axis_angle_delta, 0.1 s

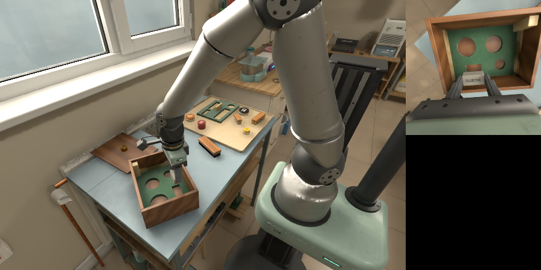R 171 -366 109, 2 -1 -100, -50 -86 0, 49. Base. Camera 515 -13 625, -66 -46 -60, -57 82 -1

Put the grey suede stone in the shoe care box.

position: 0.0 0.0 -3.4; rotation: -0.54 -0.84 0.01 2.5; gripper: 3.9
base: 0.0 0.0 0.0
